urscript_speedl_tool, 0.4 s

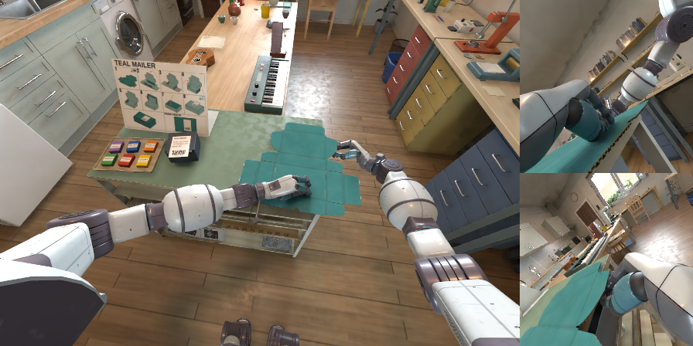R 327 724 629, -92 34 18, 19 0 98, 0, tips 21 51 152, 30 63 154, 6 61 153. L 177 690 400, 80 57 20, -56 82 -13, 0, tips 19 -61 147, 33 -64 154, 5 -66 155. Base. Head 8 55. Camera 1504, 0 82 57, 100 0 0

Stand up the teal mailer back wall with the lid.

speedl(in_tool([0.116, -0.003, 0.003, 0.05, -0.04, -0.51]), a=5) # right
rq_move(254) # right
set_thumb([-0.001, -0.014, 0.003]) # right
set_index([0.002, 0.011, 0.003]) # right
set_middle([-0.001, 0.005, 0.000]) # right
speedl(in_tool([0.000, 0.000, 0.000, 0.00, 0.00, 0.00]), a=5) # left
rq_move(255) # left
set_thumb([-0.003, 0.031, 0.011]) # left
set_index([0.003, -0.023, 0.010]) # left
set_middle([-0.002, -0.010, 0.008]) # left
set_base([0.000, 0.000, 0.000])
set_head([0.00, 0.00])
